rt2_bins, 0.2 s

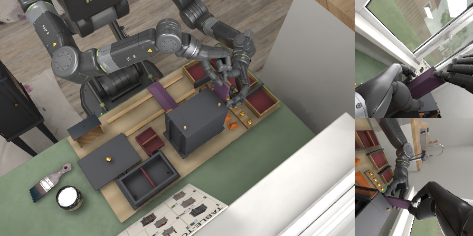R 642 92 1083, 71 0 -71, -1 100 0, 0, tips 15 37 124, 16 55 126, 6 44 63, -10 41 57, -22 41 51. L 650 98 1004, 1 -100 -1, -100 -1 1, 65, tips 15 -6 124, 24 -86 125, 6 -87 125, -10 -40 61, -21 -39 55. Base. Camera 967 -325 1887, -34 26 -90, 59 81 1

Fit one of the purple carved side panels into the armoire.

0 128 128 128 128 128 128 255 128 128 128 128 128 128 128 128 128 128 128 128 128 128 128 128 128 128 128 128 128 80 128 128 128 128 128 128 128 128 128 128 128 128 127 128 129 128 128 128
